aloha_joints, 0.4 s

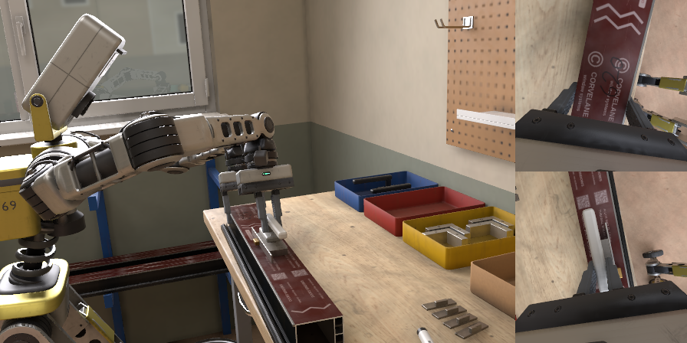R joints 120 43 -118 92 -84 98 134, 475 -308 108, -1 -36 -93, -100 2 0, 18. L joints 76 10 -65 79 -99 91 -27, 478 -49 44, -1 -33 -94, -100 4 0, 78. Torso joints 367. Camera 216 -1276 476, 23 94 -24, 96 -25 -7
[1.323, 0.178, -1.141, 1.385, -1.735, 1.589, -0.478, 0.71, 2.093, 0.754, -2.052, 1.611, -1.467, 1.719, 2.333, 0.16, 0.367]

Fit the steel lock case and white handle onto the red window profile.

[1.324, 0.178, -1.140, 1.389, -1.734, 1.591, -0.474, 1.00, 2.092, 0.754, -2.053, 1.612, -1.468, 1.717, 2.335, 0.44, 0.367]
